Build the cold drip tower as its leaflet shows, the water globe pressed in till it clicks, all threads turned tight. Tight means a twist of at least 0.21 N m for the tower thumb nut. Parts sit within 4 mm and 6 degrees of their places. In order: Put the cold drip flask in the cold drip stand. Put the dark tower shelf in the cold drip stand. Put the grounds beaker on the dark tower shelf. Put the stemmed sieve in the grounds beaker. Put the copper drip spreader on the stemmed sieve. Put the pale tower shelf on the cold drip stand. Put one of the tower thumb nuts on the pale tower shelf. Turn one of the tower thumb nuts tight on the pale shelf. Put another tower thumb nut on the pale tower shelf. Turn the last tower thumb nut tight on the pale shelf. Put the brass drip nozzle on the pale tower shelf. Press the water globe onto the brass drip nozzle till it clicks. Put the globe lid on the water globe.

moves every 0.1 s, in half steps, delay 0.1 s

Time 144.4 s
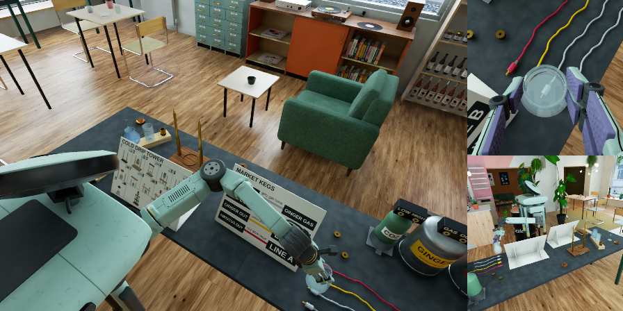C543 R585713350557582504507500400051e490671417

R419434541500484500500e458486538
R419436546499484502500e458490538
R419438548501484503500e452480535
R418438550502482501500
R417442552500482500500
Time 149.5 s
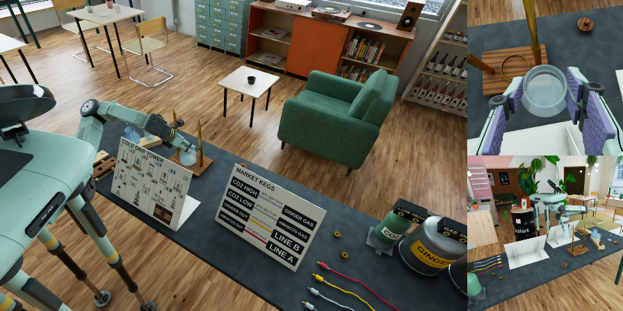C543 R453709489535582545579500439051e351676499

R478562587500482500500
R487562587500482500500
R496562583500484500500
R503558571502486501500
R506552559502488501500
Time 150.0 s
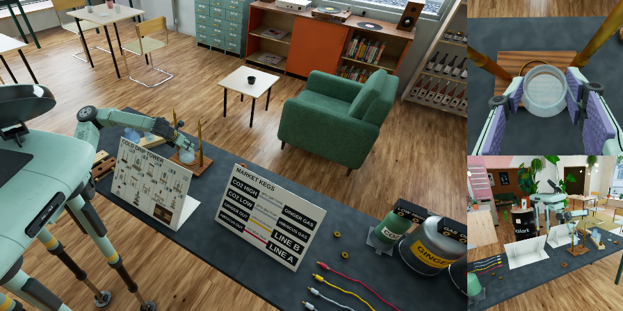C543 R450724508528582549587500450051e345685500

R509538540500492500500
R507524527500494500500
R505510512
hold
hold
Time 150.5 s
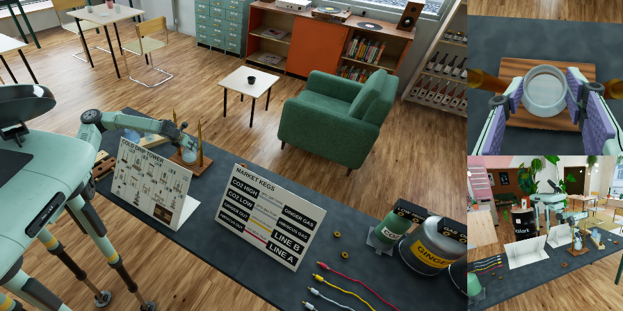C543 R451731516525582551589501455051e347688501

hold
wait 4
R500508500
R502516501
R502518501
R500514500
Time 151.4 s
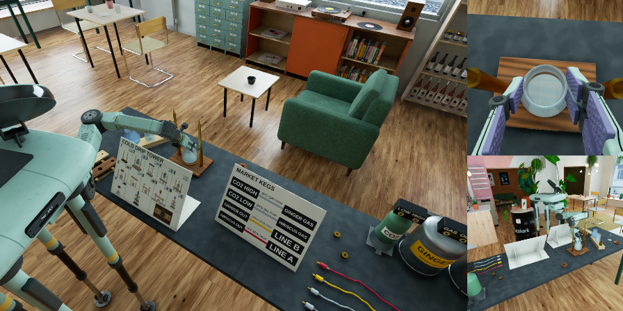C543 R451733516525582551589501455051e347689501

R498512499
R498510499
R500506500
hold
hold
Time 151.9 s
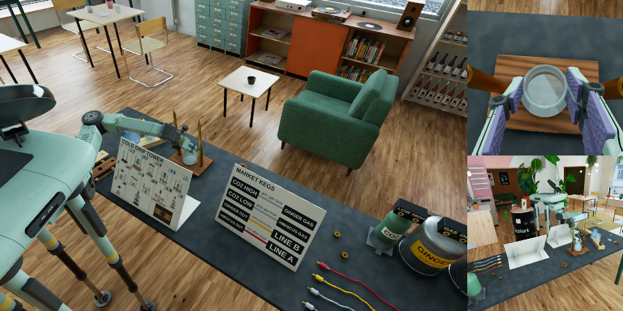C543 R451736516525582551589501455051e347690501

R500502500500500500517
hold
hold
hold
hold
hold
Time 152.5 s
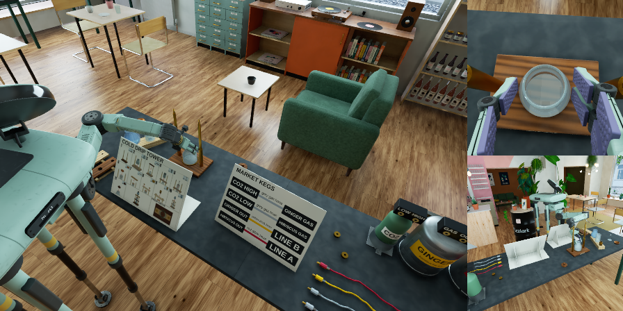C543 R451736516525582551589501455068e347690501

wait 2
R499484495
R493466489500502500500
R477448484501508505500
R459444488502518513500
R434452495502536524500
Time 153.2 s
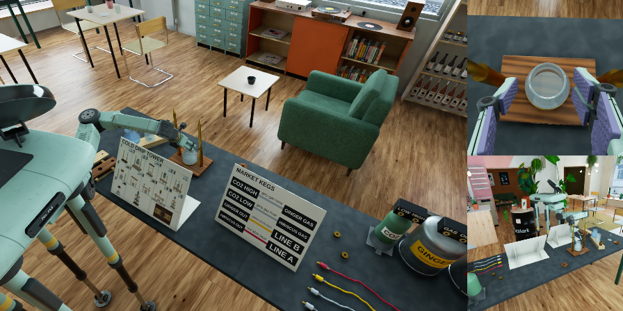C543 R447727514525583550586504450068e343685500

R414464502504550532500
R402472506504556537500e409484469
R402474506504558537500
R402474506502560536500
R404474507502560533508
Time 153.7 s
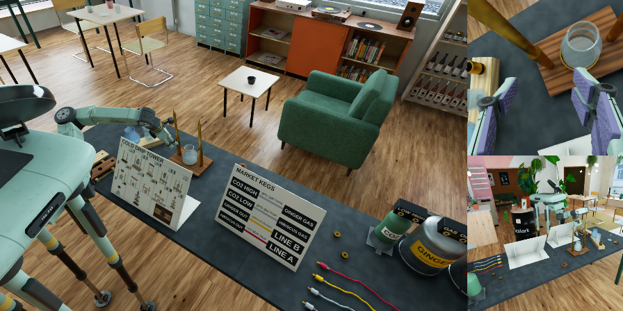C543 R423719514522588542547528416068e321680491

R402476506502560533500
R399478507502562533500
R399480507503562532500
R399482507501562531500e439522458
R399484507499562530500e443524458
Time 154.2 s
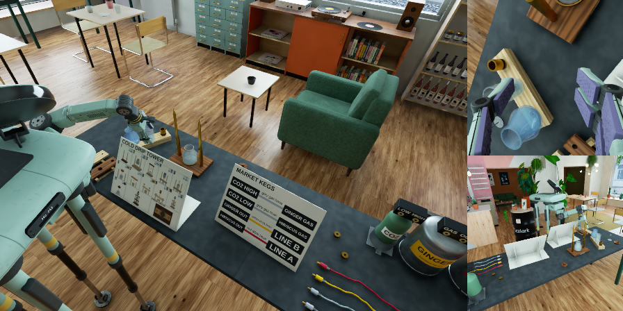C543 R398713516517593533488535407076e302682479

R397486508498564529500
R397492508499564527500
R398496506498564524500e447498440
R399506504496564523500e449494436
R399514500496566523500e452486431
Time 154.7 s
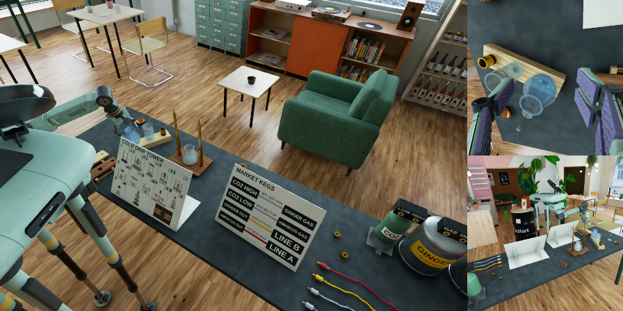C543 R371711517512596523433525430076e288685465

R403532496495566520500e458504437
R414544490496564519500e460500433
R428562482495566518500e466516443
R440572472495566518500
R454582464494566515500
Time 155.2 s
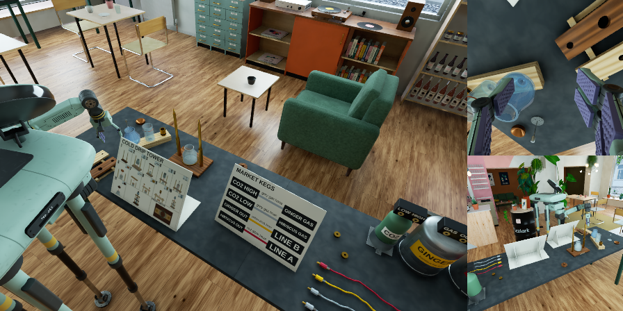C543 R350724513507599513402510480076e278689450

R458584460492568514500
R463580456491566511500
R465578452491566511500
R468570454492562509500e483512453
R473556459493552508500e487490458
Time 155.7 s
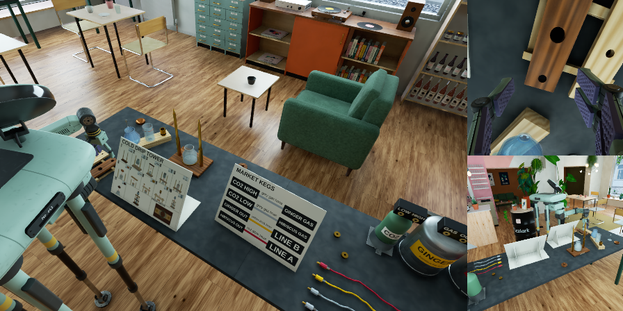C543 R340746500502600503409500542076e274700439

R477542468493538505500e490496469
R482528478495524504500e493504480
R492514491497512501500
hold
hold
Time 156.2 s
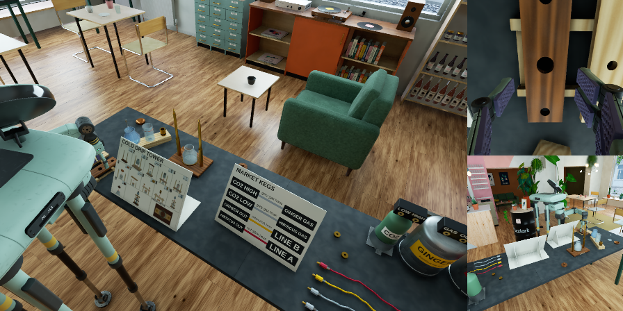C543 R337752496501600500417500556076e272700434

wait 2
R500514500
R500530500500500500460
R500536500500500500460
R500528500502500501460
R500516500502500501460
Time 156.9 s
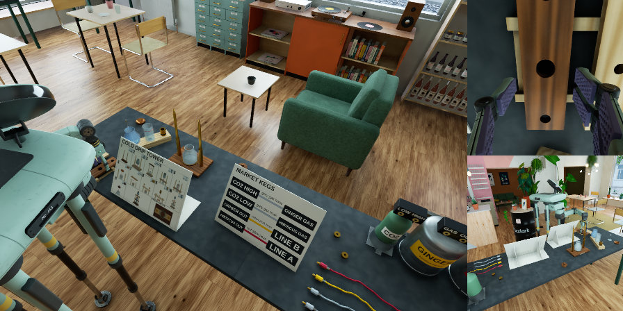C543 R337757496500600500417500556064e272703434

R500504500500500500460
R500502500500500500490
R500502500500500500490
R500502500500500500490
hold
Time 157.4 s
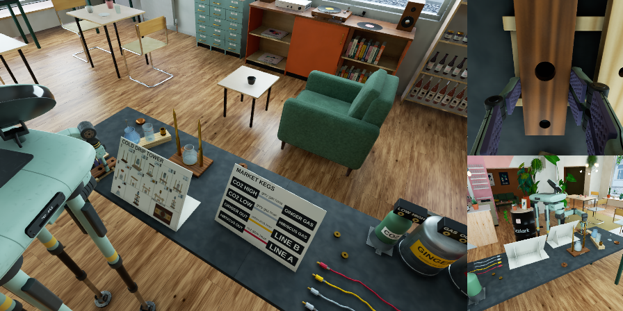C543 R337758496500600500417500556057e272703433

hold
hold
R500486500
R502464501500496500500
R507438504500488500500
R513420505500480500500
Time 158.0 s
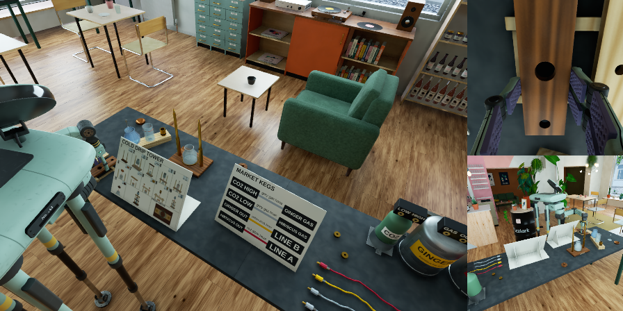C543 R337753497500600501416500554057e272700434

R518404508499472502500
R523396513498468499500
R527394518498468499500e523412532
R530394520500468500500e528394523
R535396523500468500500e534400524
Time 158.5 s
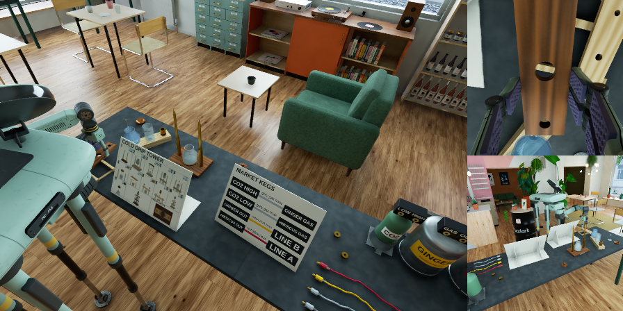C543 R343728500500600500405500531057e277679442

R542396524500468500500e539416532
R547402527500468500500e543432538
R551404527500468500500e546442545
R558408528501468498500
R562412529500468500500
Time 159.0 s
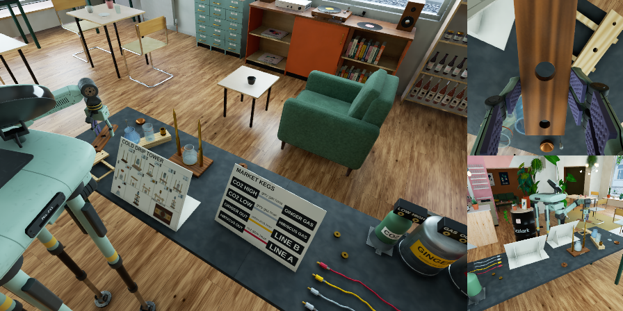C543 R355701506500600500400500502057e289661452

R571420529500468500500e564444546
R578424529500468500500e569464560
R584434527501468498500e572476564
R591440527503468499500e578482565
R597448523502466501500e584480562
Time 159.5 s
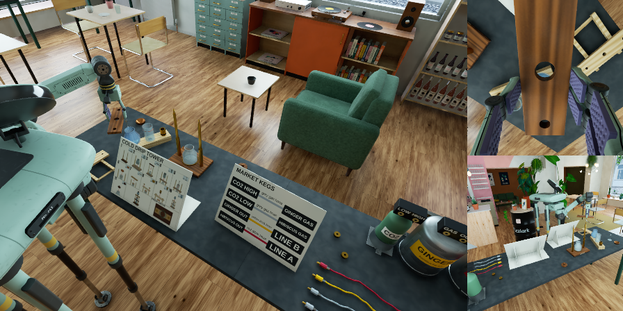C543 R374681514500600500404500473057e307651467

R601458521500468500500e588486560
R603468517501468498500e590488552
R608474516503468499500e594488545
R613482512503468499500e599492540
R611490508502468501500e598498538
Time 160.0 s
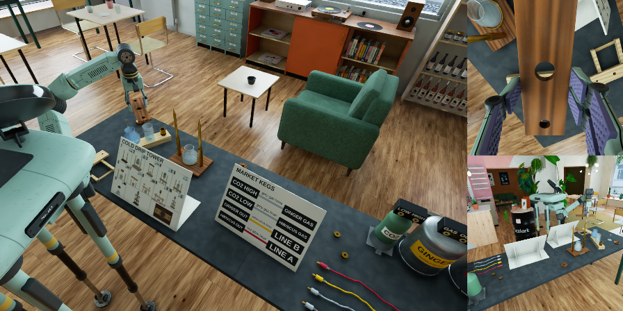C543 R401672519499600500416499446057e332647480

R612496506501468498500e598504533
R614502505501468498500e601504525
R614508503501468498500e600506518
R610512501503468499500e600504511
R599514499503472499500
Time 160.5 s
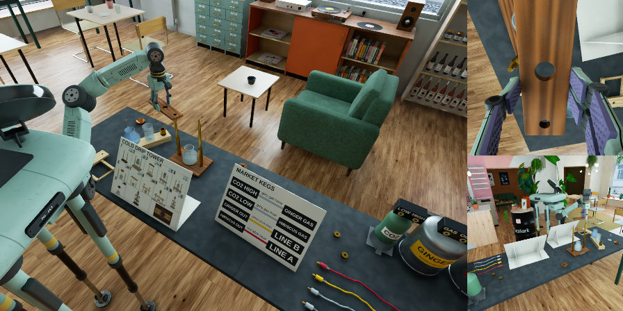C543 R430672520499600499435499424057e359648487

R584514497501476498500
R563512499501482498500
R539510499501488498500
R518504501501494498500
R506502501
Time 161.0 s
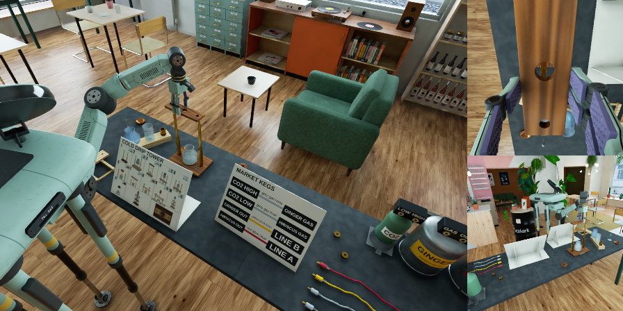C543 R448675520499600500449500414057e372649486

hold
hold
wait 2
R500506500
R500514500
R499518502
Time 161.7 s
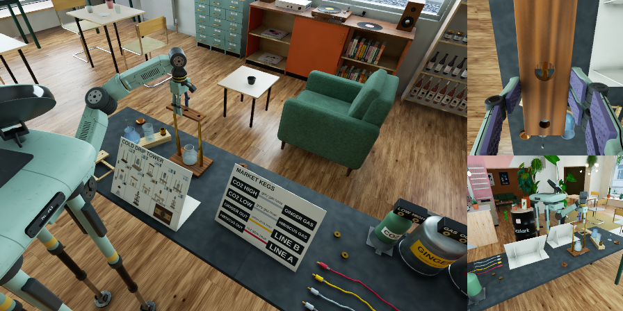C543 R448676520500600500449500414057e371650487

R499518502
R498518499
R498520499
R500520500
R502522501
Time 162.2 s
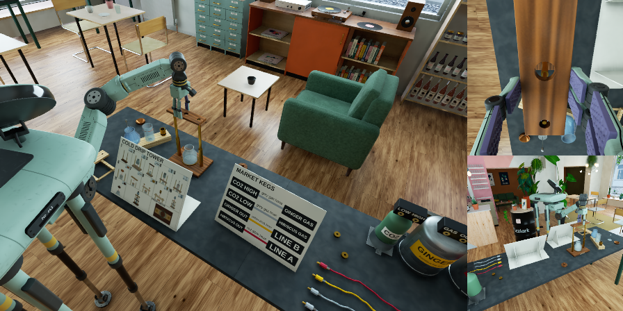C543 R448681520500600500449500414057e369652489

R500524500
R498526499
R500538500
R500552500
R500562500
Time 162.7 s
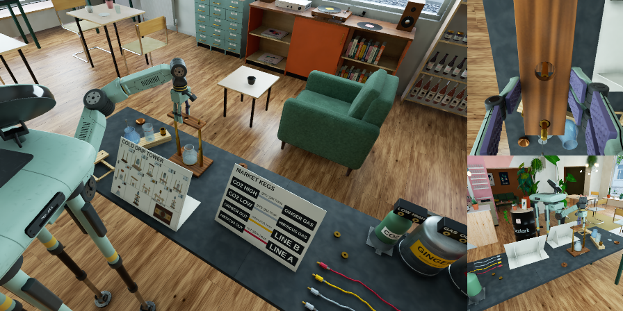C543 R448689520500600500449500414057e366655491

R500568500
R500572500
R500572500
R500570500
R500570500
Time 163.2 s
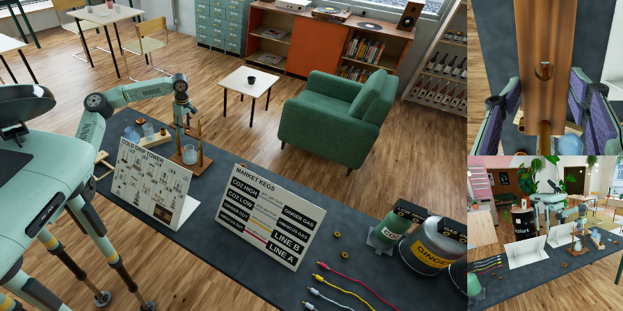C543 R448707520500600500449500414057e362663495

R500566500
R500560500
R500544500
R500530500
R498518499
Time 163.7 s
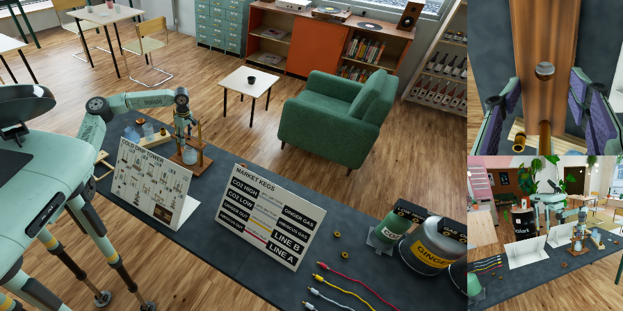C543 R448722520500600500449500414057e361669497

R500514500
R500508500
hold
hold
R500500500500500500515
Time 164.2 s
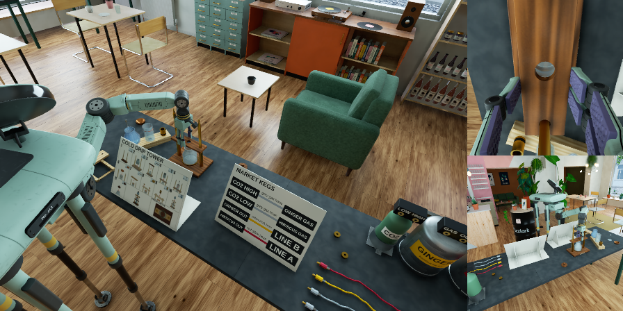C543 R448724520500600500449500414057e360670498

hold
hold
hold
hold
hold
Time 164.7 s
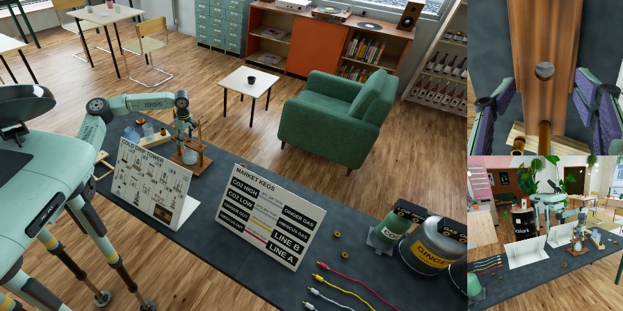C543 R448724520500600500449500414072e360670498

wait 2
R500484500
R498468496
R489454482
R478448467500498500500
R461448448501490498500e451486493
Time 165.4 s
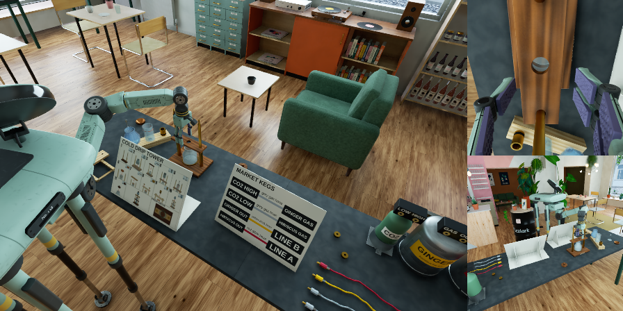C543 R446716516500600500449500414072e358665496

R444454440503480495508e427490491
R427464451504462489500e403500488
R416474473506448485500e390510483
R409484499505438482500e381512474
R407490521506436481500e383506463
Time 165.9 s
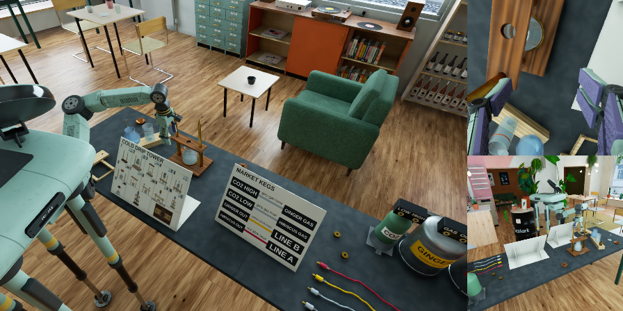C543 R427707507509599508483509402080e333665492

R413496543506436481500
R421504558506438481500
R430510570507438483500
R433514577507438483500
R441518579508438482500
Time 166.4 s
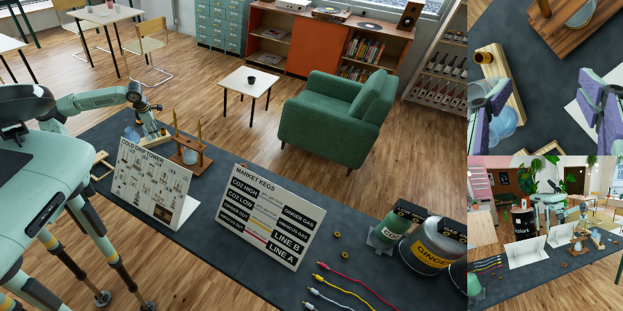C543 R407708522518596522540514409080e312667481

R446522582508438482500
R450526584508438482500
R451530585510438483500
R454534584511438481500
R459536580510438483500
